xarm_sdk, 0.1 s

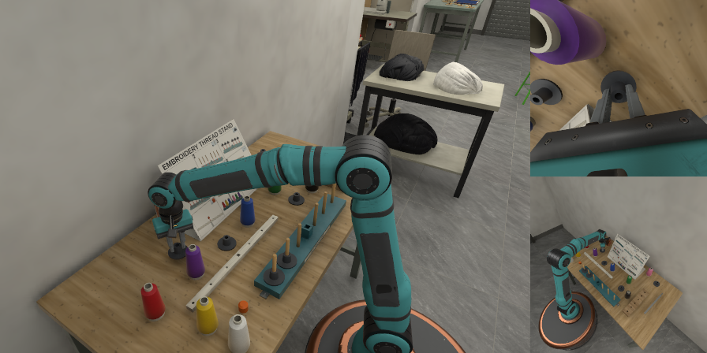R 736 141 56, 0 0 -100, 59 81 0, 26. Base. Camera 127 733 883, 37 -74 -57, -89 -45 1
arm.set_servo_cartesian([735.8, 140.8, 56.3, 179.8, 0.1, 143.9])
arm.set_gripper_position(198)
base.move(0.0, 0.0, 0.0)

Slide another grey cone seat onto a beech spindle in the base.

arm.set_servo_cartesian([686.7, 109.2, 78.9, 179.9, 0.0, 143.9])
arm.set_gripper_position(1)
base.move(0.2, -0.1, 0.0)
